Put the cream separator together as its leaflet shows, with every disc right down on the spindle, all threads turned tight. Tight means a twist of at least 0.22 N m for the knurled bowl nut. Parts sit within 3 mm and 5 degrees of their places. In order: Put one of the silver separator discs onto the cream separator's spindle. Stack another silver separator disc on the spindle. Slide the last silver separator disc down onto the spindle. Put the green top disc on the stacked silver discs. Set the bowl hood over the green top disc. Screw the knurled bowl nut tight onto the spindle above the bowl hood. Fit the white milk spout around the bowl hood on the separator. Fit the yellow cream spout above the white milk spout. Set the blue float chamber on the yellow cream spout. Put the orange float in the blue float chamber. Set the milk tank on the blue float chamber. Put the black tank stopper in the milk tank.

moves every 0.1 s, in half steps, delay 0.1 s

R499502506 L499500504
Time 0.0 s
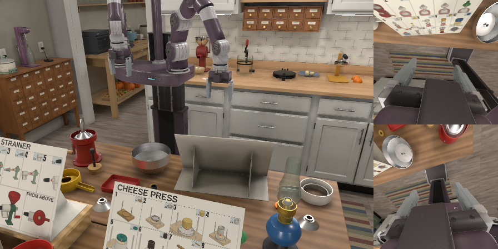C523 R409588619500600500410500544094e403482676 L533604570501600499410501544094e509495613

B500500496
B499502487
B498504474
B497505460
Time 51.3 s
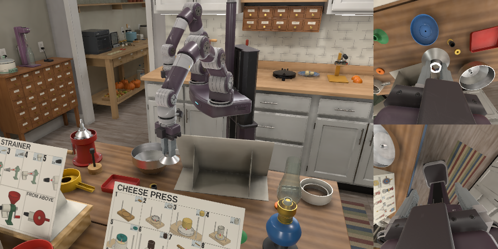C523 R467619647500600500478500598094e505513687 L469637504500600500427500568027e504541555

B510489479
B505496490
B508499489
B518500477
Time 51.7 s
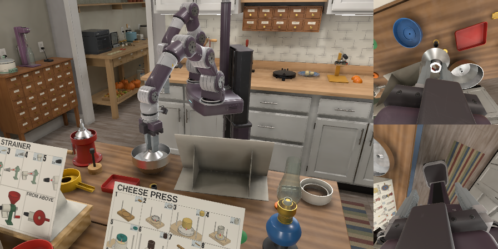C523 R464619652499600500483500599094e503513691 L458637509499600500430500572027e494541559

B530499462
B540497449
B548496438
B553495432
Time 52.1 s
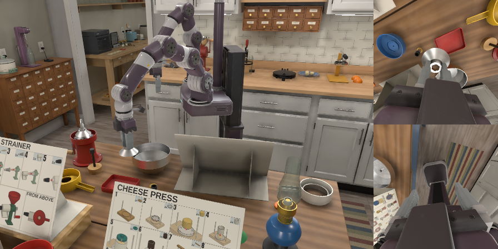C523 R449619659500600500495500600094e494513692 L427637518500600500440500580027e473541563

B556495427
B556494427
B554494429
B549495435
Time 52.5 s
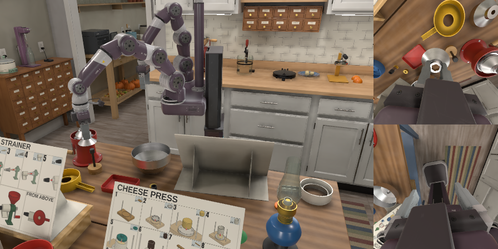C523 R426619678500600500519500598094e477513701 L371637546500600500460500592027e423540581

B543495443
B534496455
B524498468
B512500484
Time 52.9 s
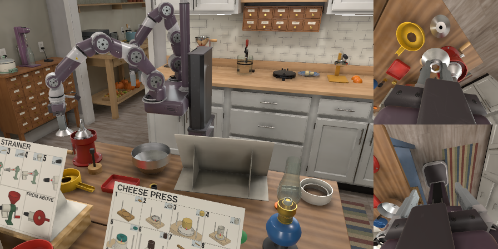C523 R416619692500600500532500595094e469513707 L343637569500600500473500596027e401540596

hold
hold
hold
hold
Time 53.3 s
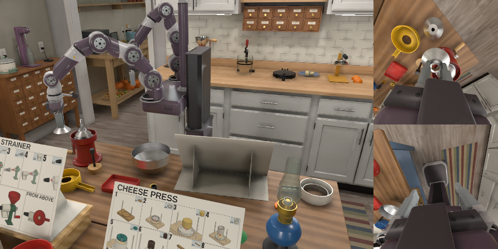C523 R416619693500600500534500594094e467513709 L341637571499600500474500597027e396540599

hold
hold
hold
hold
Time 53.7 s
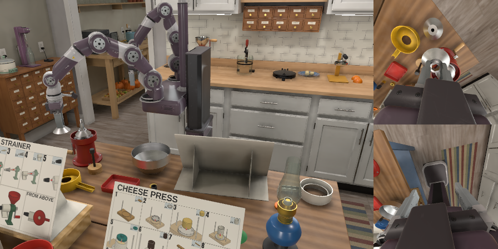C523 R415619694500600500534500594094e466513708 L340637572500600500474500597027e396541599

L510484507
R502502504 L513466519500502500500
L526452539500504500500
L541446558500506498500
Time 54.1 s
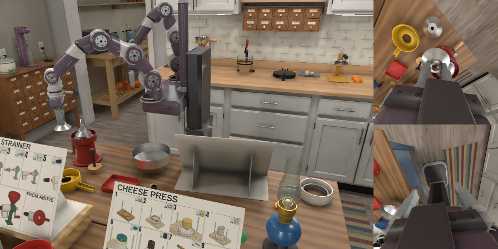C523 R415619693500600500533500594094e467513708 L342632574499600500475500597027e398538600

R504502506 L556454569500506498500
L562468573500506498500
L558492563502506498500
L545516548502506498500
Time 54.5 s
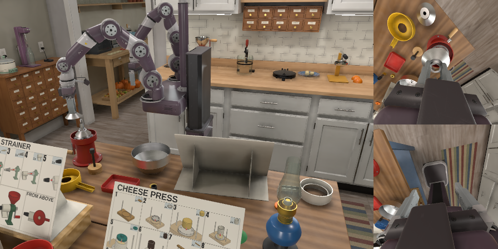C523 R415619694500600500534500594094e467513708 L354624588499600499480501598027e409527609

L526540529
L511552513
L504546506
L504532504500500500500
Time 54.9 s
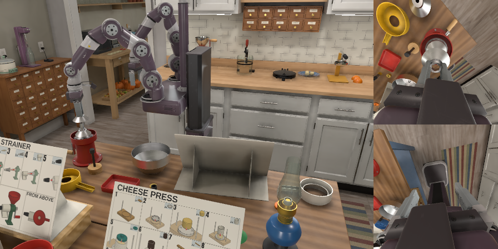C523 R415619693500600500533500594094e467513708 L358632592501600500482500598027e410527611

L504516504
hold
hold
hold
hold
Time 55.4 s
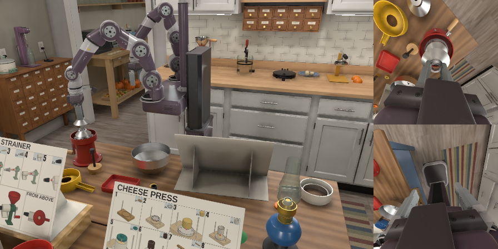C523 R415619694500600500534500594094e467513708 L358635592500600500482500598027e408529610

hold
L500500504
hold
hold
L502500504
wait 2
L502502504
L502508504
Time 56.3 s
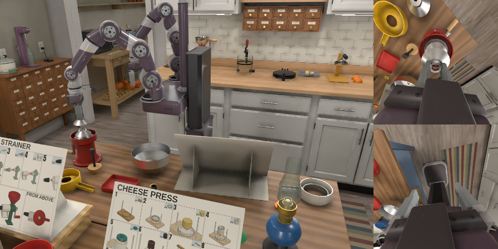C523 R415619694500600500534500594094e467513708 L358635593500600500482500598027e408529610

L502510504
L504512504
L504512504
L502512502
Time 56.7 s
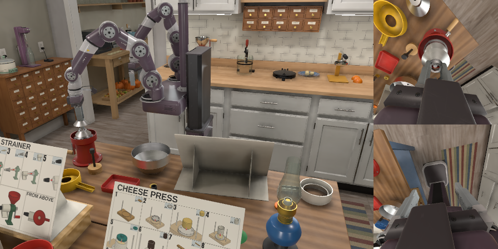C523 R415619694500600500534500594094e467513708 L358637593501600500482500598027e407530610

L500510502
L502512504
L502512504
L502512504
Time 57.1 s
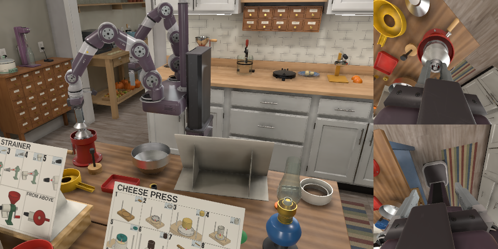C523 R415619694500600500534500594094e467513708 L358640593501600500482500598027e405532610

L502510502
L504510502
L504512504
L504512504
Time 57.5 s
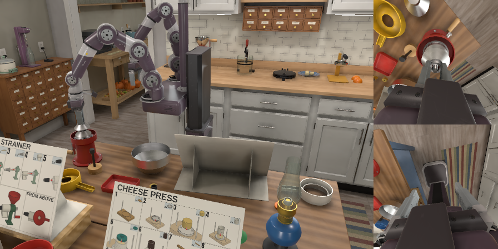C523 R415619694500600500534500594094e467513708 L358642592500600500482500598027e404533609

L502512504
L502512504
L502512504
L502510504
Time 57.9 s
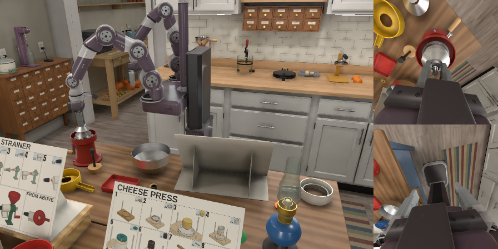C523 R415619694500600500533500594094e467513708 L358645593501600500482500598027e403534609

L502510504
L502512504
L502512504
L504512504
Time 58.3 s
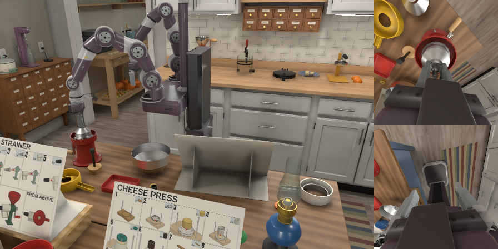C523 R415619693500600500533500594094e467513708 L358647593500600500482500598027e402536609

L504512504
L502510504
hold
hold
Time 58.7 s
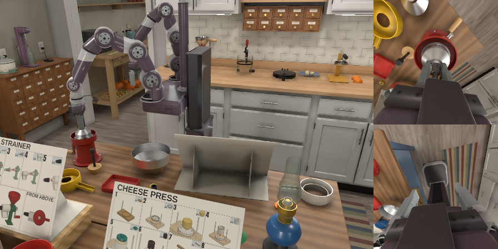C523 R416619694500600500534500594094e467513708 L358649593500600500482500598027e401536608

hold
L502502502500500500500
hold
hold
hold
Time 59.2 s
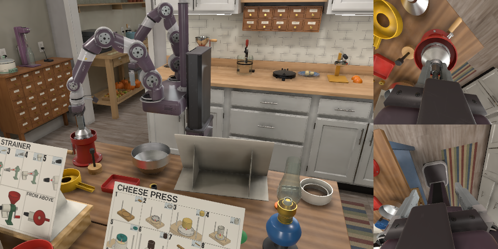C523 R415619694500600500533500594094e467514708 L358649592500600500482500598027e401536608

L504500502
hold
hold
hold
L502500504500500500520
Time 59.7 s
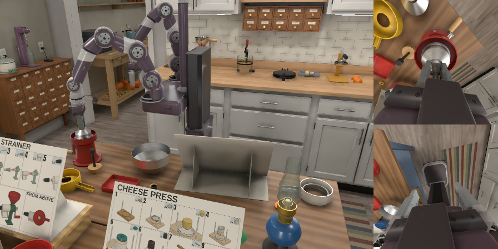C523 R415619694500600500534500594094e467513708 L358649592500600500482500598027e401536608

hold
hold
hold
L504498502
L504484504
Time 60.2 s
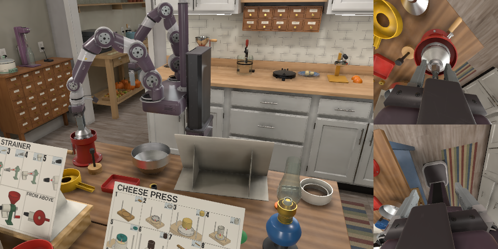C523 R415619694500600500534500594094e467513708 L358649592500600500482500598047e401536608

L502466506
L502446506
L502432504
L502428500
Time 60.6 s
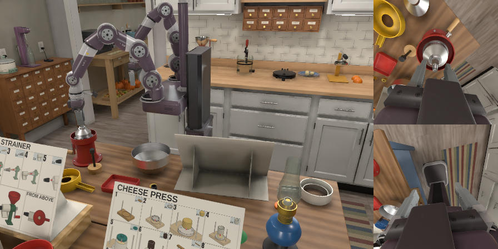C523 R415619694500600500534500594094e467513708 L358638593500600500482500598047e407530610

L502434496500498500500
L503452474500490500500
L501470446500482498500
L506492422500476498500
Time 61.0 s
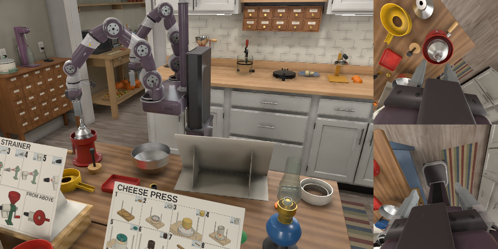C523 R415619694500600500533500594094e467513708 L358627586500600501475499597047e412527609

L511508407498472500500
L519522403498472500500
L525530404498472500500
L529536406498472500500
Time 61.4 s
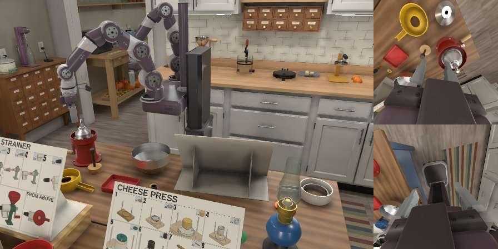C523 R415619693500600500534500594094e467513708 L360630568500600501458499591047e411529601

L533540410498472500500
L537546416498474500500
L540550420498474500500
L544554421498476500500
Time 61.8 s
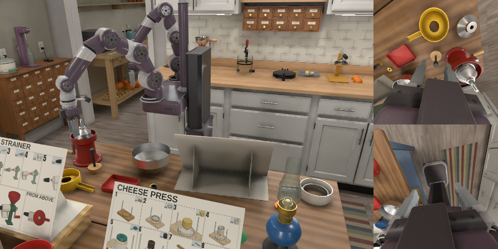C523 R415619693500600500534500594094e467513708 L366638548500600501441499581047e410535589

L546556423498476500500
L548560427498476500500
L550562433498478500500
L553568439496480500500
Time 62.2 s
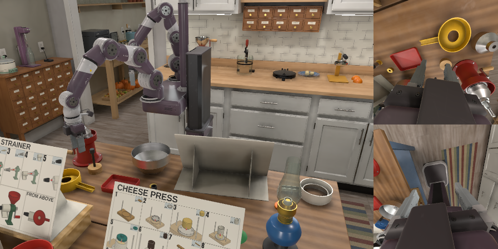C523 R415619693500600500534500594094e467513708 L375651531500600501427499569047e410544577

L553570443496480500500
L549570449498482500500
L546568457498484500500
L534554470498488500500
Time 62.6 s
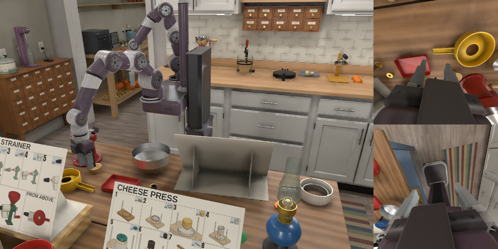C523 R415619693500600500534500594094e467513708 L387667517500600501418499557047e414558563

L523536483498492500500
L514520493
hold
hold
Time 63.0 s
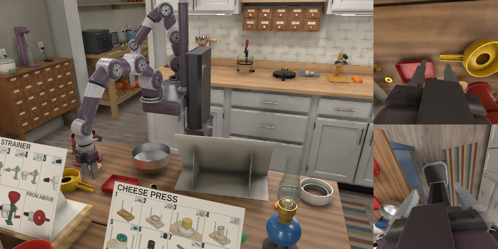C523 R415619693500600500534500594094e467513708 L390672514500600501416500554047e415563560

hold
B498500500
B493501502
B484502506
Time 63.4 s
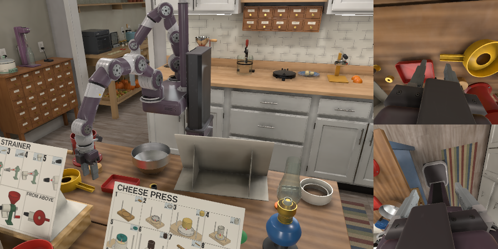C523 R416619693500600500533500594094e467513708 L390672514500600500416500554047e416563560

B474503509
B465504512
B457505514
B450505517
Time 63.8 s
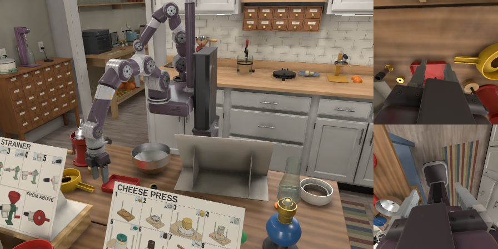C523 R426619686500600500531500595094e476513703 L406672506500600500414500551047e428563554

B444505519
B440505520
B436506521
B432506523
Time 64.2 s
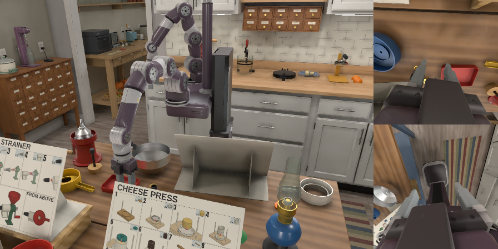C523 R450619672500600500524500597094e501513690 L442672491500600500411500545047e464563538

B431506524
B430507524
B431508523
B435507522
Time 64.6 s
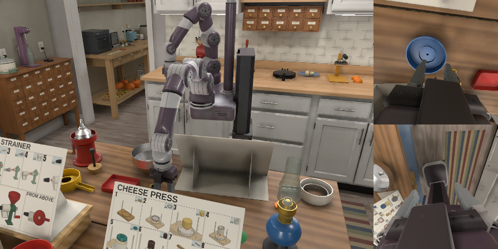C523 R474619659500600500518500598094e521513682 L478672478500600500408500540047e492564527

B439507521
B443506520
B449506518
B456505515
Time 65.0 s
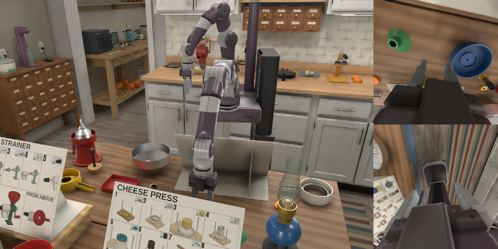C523 R499619647500600500512500599094e544513673 L513672467500600500406500534047e526564517

B464504512
B472503509
B481502507
B490501504
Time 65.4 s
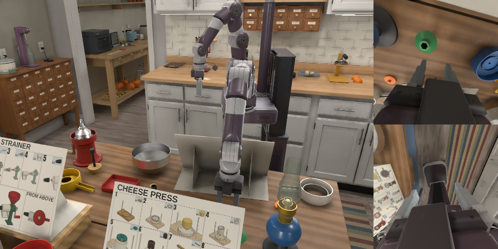C523 R513619641500600500508500600094e558513669 L533672462500600500405500531047e546564512

hold
hold
hold
hold
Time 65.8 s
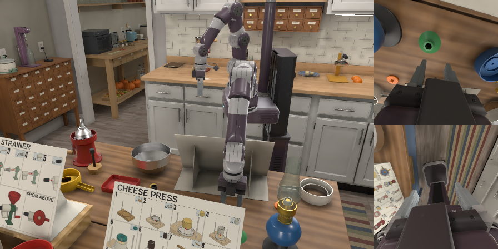C523 R513619641500600500508500600094e561513668 L535672461500600500405500530047e549564511

hold
hold
hold
hold
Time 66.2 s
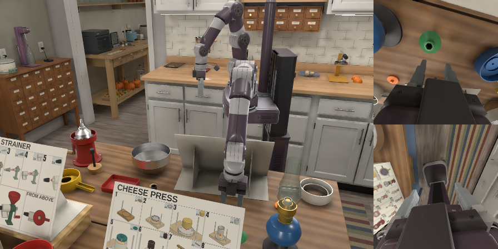C523 R514619641500600500508500600094e561513668 L535672461500600500405500530047e549564511

hold
R504502503 L504500503500498500500
L507504495500488500500
L509510488500476500500
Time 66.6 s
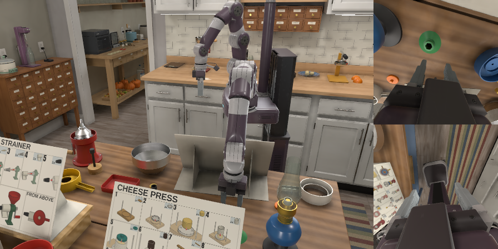C523 R514619641500600500508500600094e561513668 L535672461500600500404500528047e549564511

L510514482500468500500
L512516480498464500500
L515516479498462502500
L515516479498464502500
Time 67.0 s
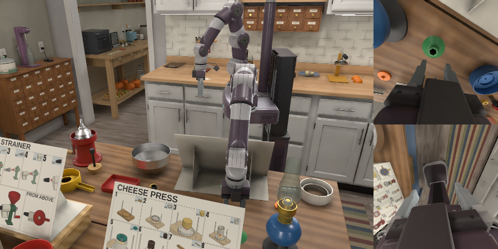C523 R514619641500600500508500600094e561513668 L537676455500600500400500500047e551571508

L512512482498470500500
L511510488500474500500
L507506495
L504502501498496500500
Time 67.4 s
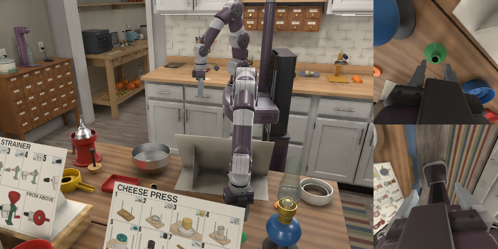C523 R514619641500600500508500600094e561513668 L539678452500600501402500482047e552575506

hold
hold
L503498505
hold
L504498503
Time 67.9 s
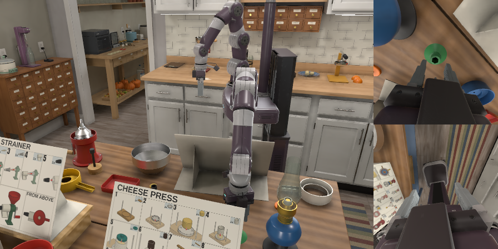C523 R514619641500600500508500600094e561513668 L539678452500600500402500482047e552575506

L505498503
hold
hold
hold
L503512505500496502500
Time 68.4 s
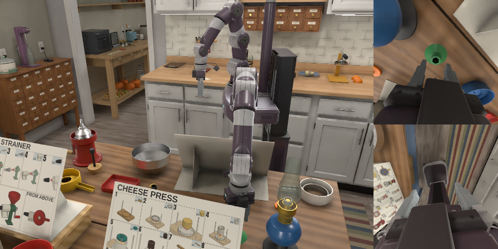C523 R514619641500600500508500600094e561513668 L539678452500600500402500482047e552575506

L503526505500494502500
L503538505500496500500
L503540505500498500500
L503534505
